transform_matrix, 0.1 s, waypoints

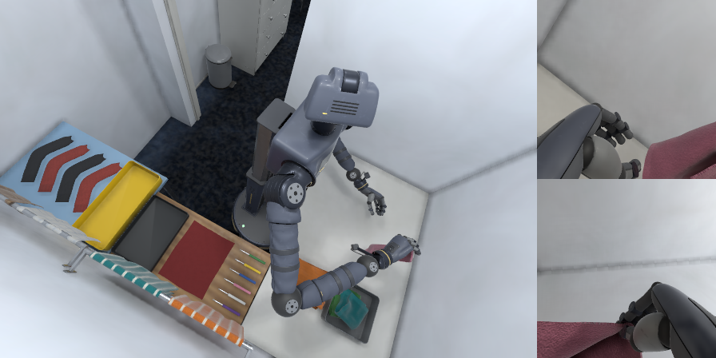R 578 -49 1202, 80 40 -44, -15 85 50, 0, tips 12 44 124, 22 48 125, 2 52 127, -12 47 122, -27 49 109. L 490 127 983, 56 -81 -17, -82 -57 -1, 30, tips 15 -24 124, 21 -69 125, 4 -69 125, -13 -70 121, -28 -72 109. Base. Camera 96 -499 2085, -12 37 -92, 82 56 12
right matrix: -0.577 -0.146 0.804 0.578 0.336 0.855 0.396 -0.049 -0.745 0.498 -0.444 1.202; gripper: 0.000; thumb: 0.012 0.044 0.124; index: 0.022 0.048 0.125; middle: 0.002 0.052 0.127; ring: -0.012 0.047 0.122; little: -0.027 0.049 0.109
left matrix: 0.093 -0.825 0.558 0.490 -0.145 -0.565 -0.812 0.127 0.985 -0.005 -0.172 0.983; gripper: 0.030; thumb: 0.015 -0.024 0.124; index: 0.021 -0.069 0.125; middle: 0.004 -0.069 0.125; ring: -0.013 -0.070 0.121; little: -0.028 -0.072 0.109
base: 0.000 0.000 0.000

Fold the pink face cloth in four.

right matrix: -0.653 -0.347 0.673 0.578 0.176 0.795 0.580 -0.040 -0.737 0.497 -0.458 1.202; thumb: 0.022 0.088 0.094; index: 0.018 0.023 0.111; middle: 0.006 0.034 0.117; little: -0.028 0.049 0.109
left matrix: 0.082 -0.864 0.498 0.498 -0.151 -0.504 -0.850 0.114 0.985 -0.006 -0.172 0.989; thumb: 0.015 -0.024 0.125; index: 0.021 -0.069 0.126; middle: 0.004 -0.069 0.126; ring: -0.013 -0.070 0.122
base: 0.001 0.000 0.000
